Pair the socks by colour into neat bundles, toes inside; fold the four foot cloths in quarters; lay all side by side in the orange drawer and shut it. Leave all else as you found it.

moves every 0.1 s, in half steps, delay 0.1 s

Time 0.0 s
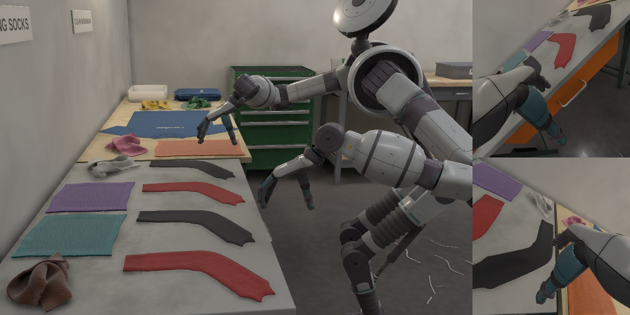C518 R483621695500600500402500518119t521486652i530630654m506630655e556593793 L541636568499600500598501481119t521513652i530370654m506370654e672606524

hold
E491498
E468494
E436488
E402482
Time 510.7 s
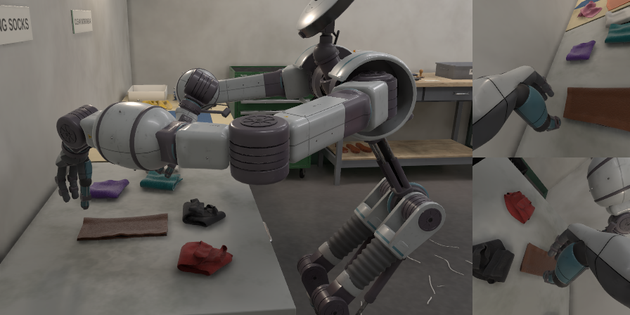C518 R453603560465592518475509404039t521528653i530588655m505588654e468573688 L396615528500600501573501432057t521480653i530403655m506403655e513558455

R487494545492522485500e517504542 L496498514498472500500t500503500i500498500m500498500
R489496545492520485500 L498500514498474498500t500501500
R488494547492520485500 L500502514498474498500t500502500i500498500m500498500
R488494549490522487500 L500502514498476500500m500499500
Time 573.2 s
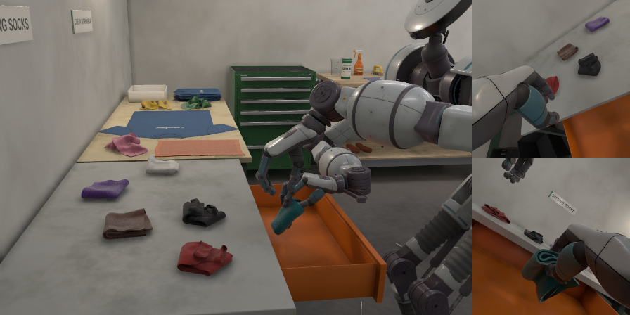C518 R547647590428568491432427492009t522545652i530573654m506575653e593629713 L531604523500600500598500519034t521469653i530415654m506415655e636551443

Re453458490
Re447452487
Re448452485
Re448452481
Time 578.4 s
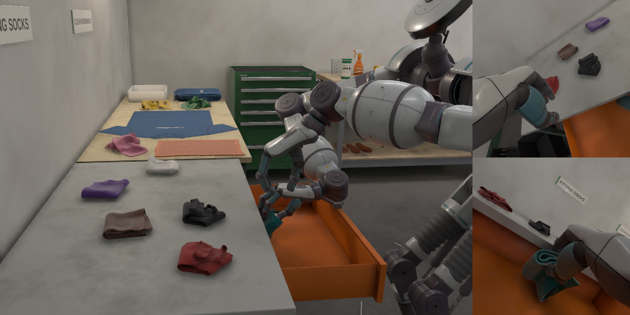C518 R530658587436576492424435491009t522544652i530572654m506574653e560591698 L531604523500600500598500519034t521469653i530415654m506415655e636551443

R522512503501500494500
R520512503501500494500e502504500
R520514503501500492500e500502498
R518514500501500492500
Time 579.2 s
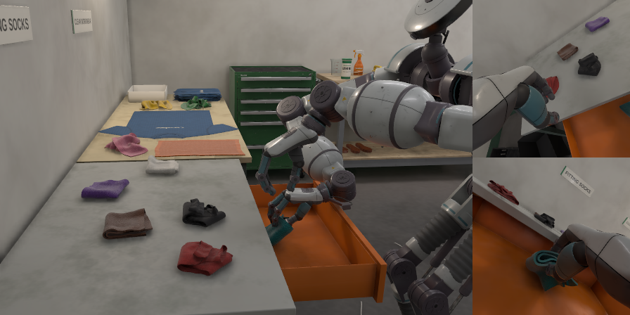C518 R539664588444582493418443491009t522544652i530572654m506574653e561595698 L531604523500600500598500519034t521469653i530415654m506415655e636551443

R518516502501498490500e502500502
R516516502501500490500
R516516500501500490500
R516516502501500490500
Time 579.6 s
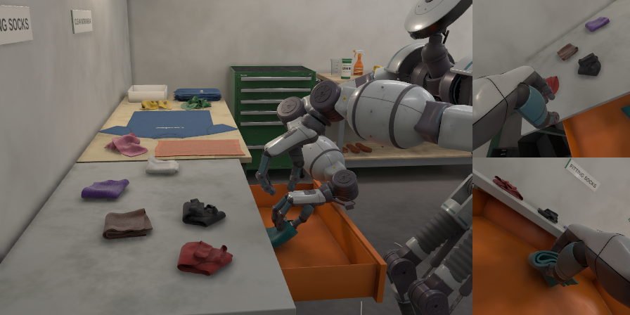C518 R543667589450586493414450490009t522544652i530572654m506574653e562596699 L531604523500600500598500519034t521469653i530415654m506415655e636551443

R516516502502500488500
R516516502502500488500
R516516502502500488500e500500500
R514518502502500488500
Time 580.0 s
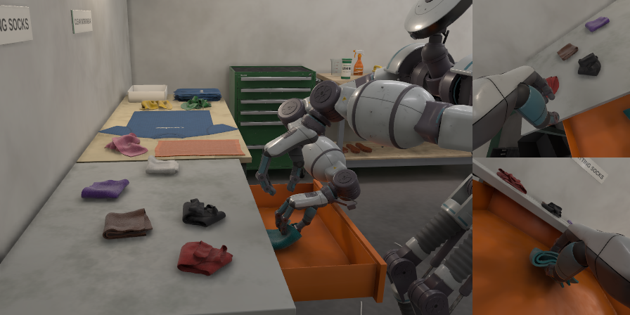C518 R547671589457590494410457489009t522544652i530572654m506574653e563597700 L531604523500600500598500519034t521469653i530415654m506415655e636551443

R512518500502500488500
R508510501
hold
R502500500
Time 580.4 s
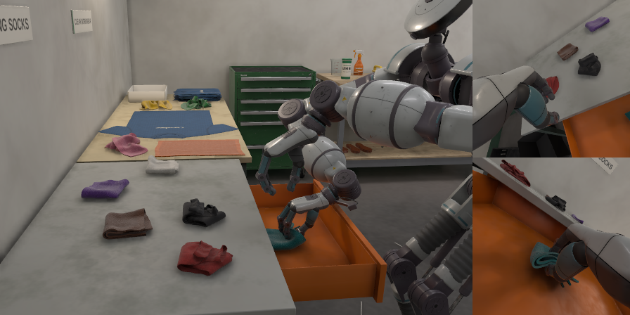C518 R549674589463593495408462489009t522543652i530571654m506574653e563597700 L531604523500600500598500519034t521469653i530415654m506415655e636551443

hold
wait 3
R500502500500500498500
hold
R498502500500500498500t500506498i500496499m500499500
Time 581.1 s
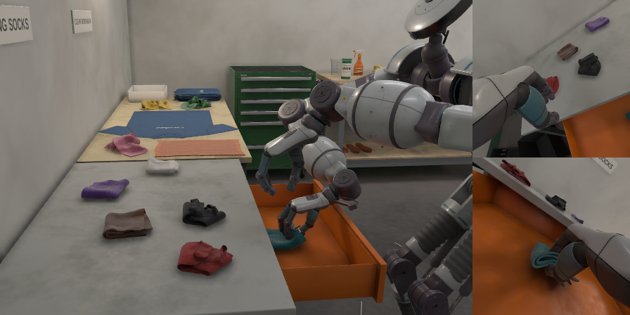C518 R549674589463593495408463489009t522543652i530571654m506574653e563597700 L531604523500600500598500519034t521469653i530415654m506415655e636551443

R498502500501500496500t499500500i500502500m500501501
Rt499495501i500506501m500504501
R500500500501500496500m500503501
R500500500501500496500t500493501i500508501m500506501
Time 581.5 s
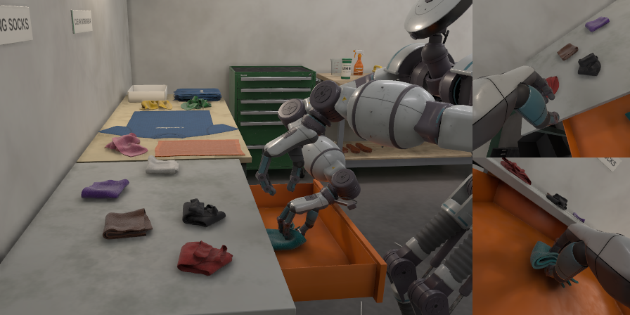C518 R549675589465594495407465489016t521540653i530576654m506576654e563597700 L531604523500600500598500519034t521469653i530415654m506415655e636551443

R500498500501500496500t500497500i500503500m500501500
R504498501501500494500t500496500i500504500m500504500
R506498501501500494500t500500499i500499500m501500500
R506500501501500494500t500497500i500503500m500504500
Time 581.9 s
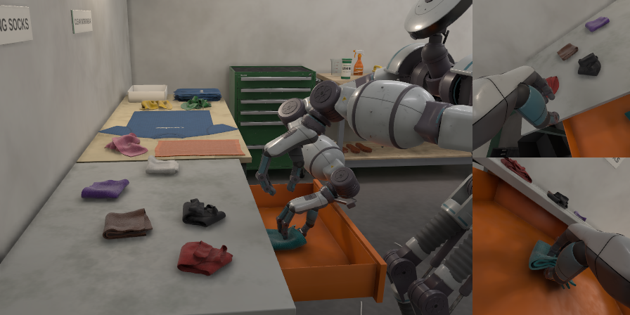C518 R550674589469595496406469489025t521535653i530581655m506580654e563596701 L531604523500600500598500519034t521469653i530415654m506415655e636551443

R508500501501500494500t500499500i500501500m500501500e496492501
R508498501501500494500t500496500i500504500m500504500
R508498501501500494500t500499500i500501500m500501500
R508498501501500492500t500496500i500504500m500504500
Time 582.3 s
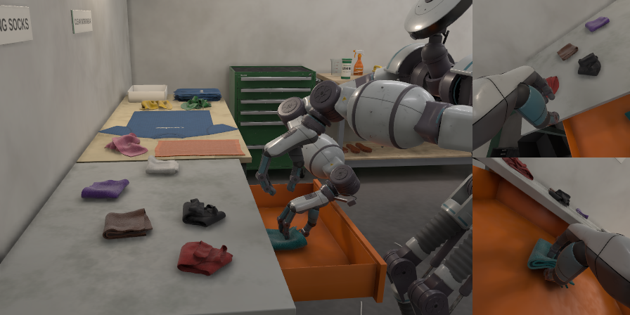C518 R552674590473596496404473488030t521533653i530583655m506583655e563595701 L531604523500600500598500519034t521469653i530415654m506415655e636551443

R510498501501500492500t500499500i500501500m500501500
R510498501501500494500t500496500i500504500m500504500
R512498502501500492500t500499500i500501500m500501500
R512498502501500492500t500496500i500504500m500504500
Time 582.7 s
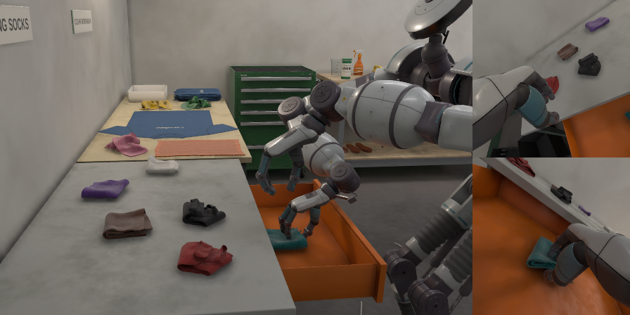C518 R554674590478598497403478488036t521530653i530586655m506586655e563595702 L531604523500600500598500519034t521469653i530415654m506415655e636551443

R510496501501500492500t501499500i500501500m500501500
R508496501501500494500t501496500i500504500m500504500
R504494501501500494500t500499500i500501500m500501500e496488501
R500492500501500494500t500496500i500504500m500504500
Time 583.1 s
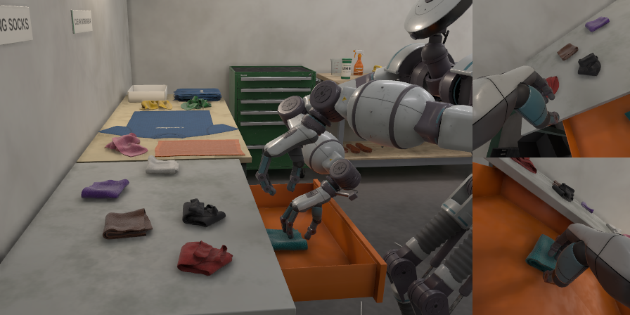C518 R556673590483599498402483488042t522527653i530589655m506590655e563594703 L531604523500600500598500519034t521469653i530415654m506415655e636551443

R498488500501500494500t500499500i500501500m500501500
R498482500501500494500t500496500i500504500m500504500
R496476499501500494500t500499500i500501500m500501500
R492474499t500496500i500504500m500504500
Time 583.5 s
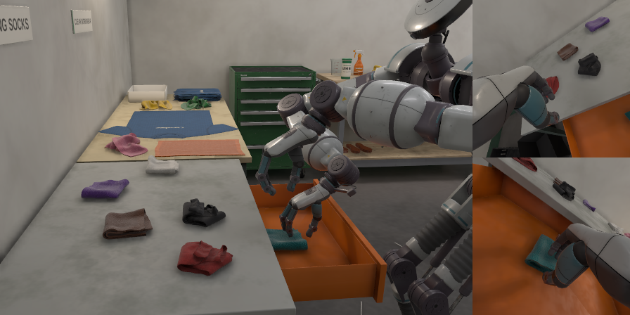C518 R556670590488599498402487488048t521524653i530593655m506593655e562591704 L531604523500600500598500519034t521469653i530415654m506415655e636551443

R490474499501500496500t500493500i500506500m500506500e492478503
R494482499t500491500i500508500m500508500
hold
hold
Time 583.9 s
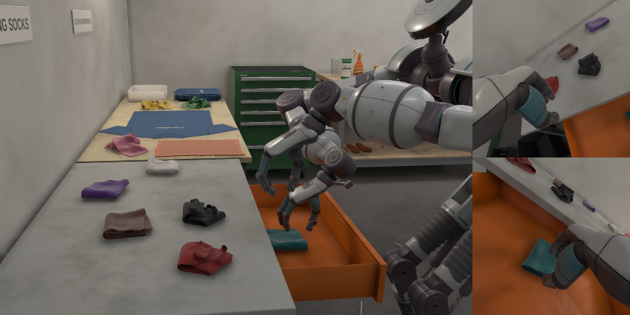C518 R555666590490599498401490488063t521517653i530600655m506600655e561588704 L531604523500600500598500519034t521469653i530415654m506415655e636551443

hold
R500510500
R498520500
R498524500500500498500
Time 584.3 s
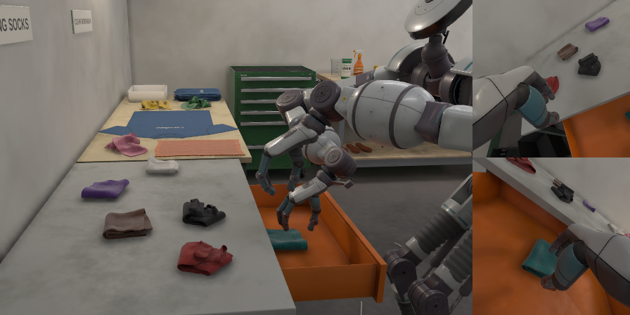C518 R555667590490599498401490488066t521515653i530601655m506601655e561589704 L531604523500600500598500519034t521469653i530415654m506415655e636551443

R498522500
R498522500500500498500e502506500
R498522500e500504498
R498520500e500504498
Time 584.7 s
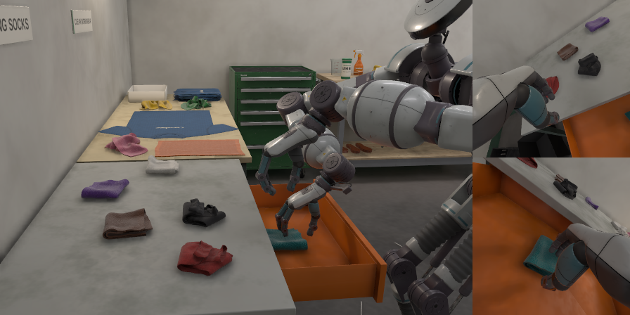C518 R554672590491600499401491488066t521515653i530601655m506601655e562591703 L531604523500600500598500519034t521469653i530415654m506415655e636551443

R498520500500500498500
R498512500
hold
hold
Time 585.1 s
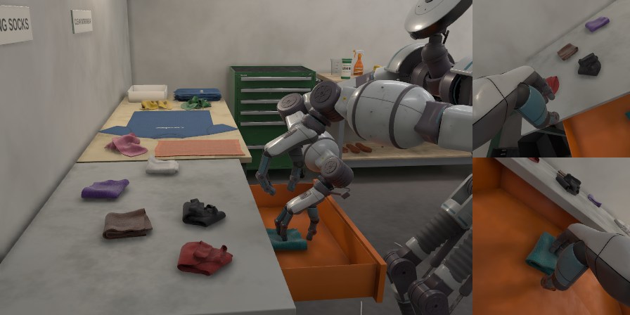C518 R554675590492600499401492488066t521515653i530601655m506601655e562592703 L531604523500600500598500519034t521469653i530415654m506415655e636551443

hold
R500504500i499500499
R500506500
R498506500
R498506500
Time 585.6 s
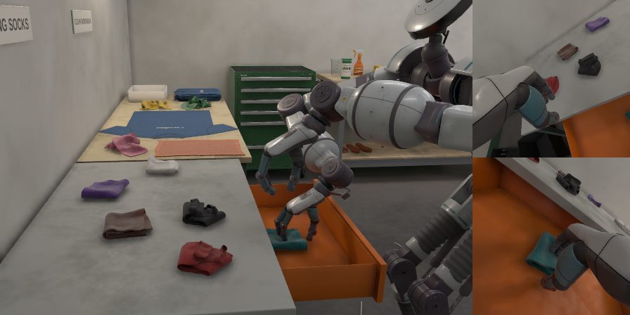C518 R554676590492600499401492488066t521515653i529601654m506601654e562592703 L531604523500600500598500519034t521469653i530415654m506415655e636551443

hold
Rm500501500
Ri500501501
Rm500502500
R498504500
R490504499
R480504497i501500500
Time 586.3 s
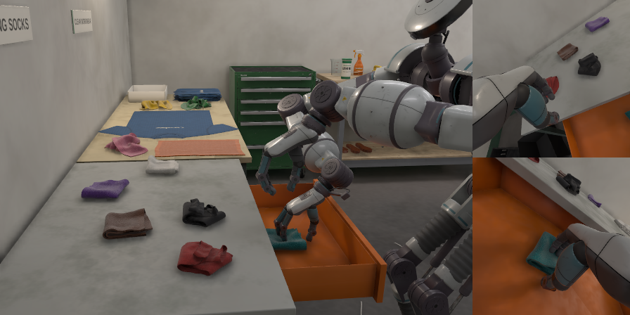C518 R553676590492600499401492488066t521514653i529601655m506601654e562593703 L531604523500600500598500519034t521469653i530415654m506415655e636551443

R474504497
R472502498m501501501e496490499
R472502498i500501500e496488499
R472504496e496492499
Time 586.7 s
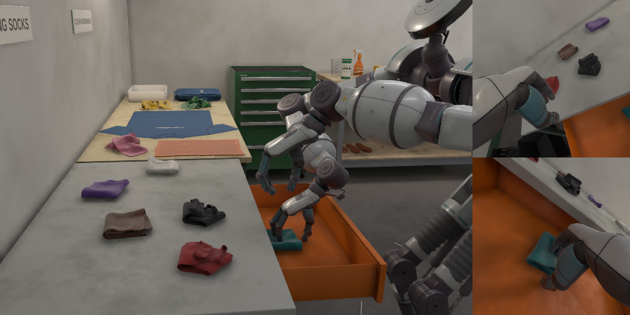C518 R548676589492600499401492488066t521514653i530601655m506601654e562591703 L531604523500600500598500519034t521469653i530415654m506415655e636551443

R474504497m500502501e496494499
R474504497e498496502
R472504496e498494500
R472504498e498494500
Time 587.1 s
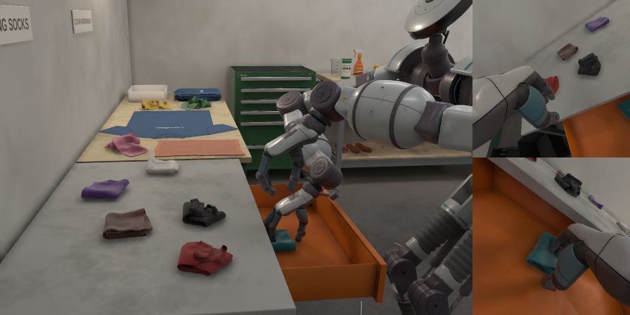C518 R543676588492600499401492488067t521514653i530601655m506602655e561590702 L531604523500600500598500519034t521469653i530415654m506415655e636551443

R474504499e496494499
R476504499m499501500e496494497
R484504500
hold
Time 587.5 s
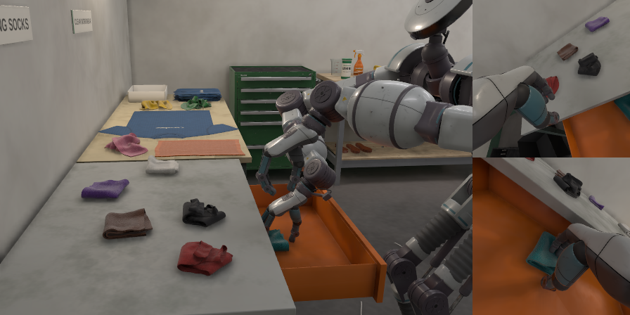C518 R538676588492600499401492488067t521514653i530601655m506601655e560588702 L531604523500600500598500519034t521469653i530415654m506415655e636551443

Ri499501500
hold
R500502500
R502494500
R506486501
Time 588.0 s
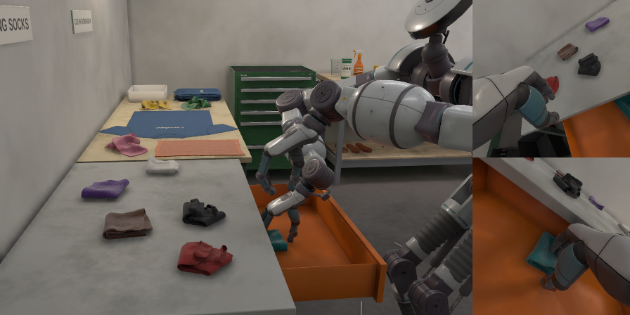C518 R537675588492600499401492488067t521514653i529602655m505602654e560588702 L531604523500600500598500519034t521469653i530415654m506415655e636551443

R510478503
R512472502i501499500
R516466502m501499500e497484506
R520464505e497480508
